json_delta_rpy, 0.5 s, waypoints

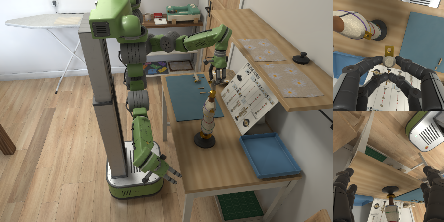R 178 -567 121, 36 37 -86, -64 76 6, 126, tips 18 -74 147, 18 74 147, -18 74 147, -18 -74 147. L 510 -198 333, 0 -11 -99, -16 98 -11, 19, tips 19 18 147, 18 -17 147, -18 -6 146, -18 6 146. Base. Camera 84 -1189 1049, 12 74 -67, 99 -15 1

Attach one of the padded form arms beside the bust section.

{"right": {"position": {"x": -0.2, "y": -0.6, "z": -0.5}, "index": {"index_x": 0.0, "index_y": -0.1, "index_z": 0.0}, "middle": {"middle_x": 0.0, "middle_y": -0.1, "middle_z": 0.0}}, "left": {"position": {"x": 19.3, "y": -5.6, "z": 12.3}, "rotation": {"roll": 6.9, "pitch": -5.2, "yaw": -42.4}, "grip": 0.04, "thumb": {"thumb_x": 0.0, "thumb_y": -7.0, "thumb_z": -2.0}, "index": {"index_x": 0.0, "index_y": 11.5, "index_z": -3.8}, "middle": {"middle_x": 0.0, "middle_y": 8.1, "middle_z": -3.7}, "ring": {"ring_x": 0.0, "ring_y": -8.0, "ring_z": -3.6}}, "base": {"forward": 0.2, "left": 0.4, "turn_left": 0.0}}
